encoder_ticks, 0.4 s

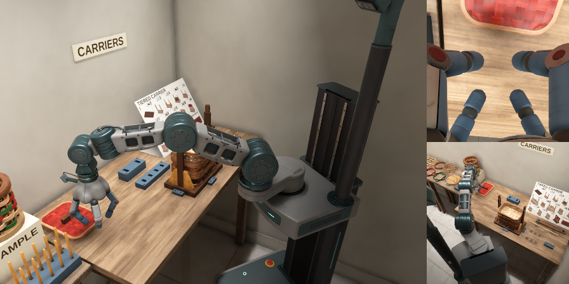R joints -15 35 58 49 1 73 158, 713 -139 894, 0 -1 -100, -100 -1 0, 52, tips 0 -35 157, 35 0 157, 0 35 157, -35 0 157. Torso joints 583. Base. Camera 738 766 1646, -39 -78 -49, -90 44 2
1876,2447,2706,2608,2062,2880,3847,52,0,-35,157,35,0,157,0,35,157,-35,0,157,583,0,0,2048

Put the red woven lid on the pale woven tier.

1875,2450,2703,2610,2060,2879,3846,52,0,-35,157,36,0,157,0,36,157,-36,0,157,583,59,-2,1996
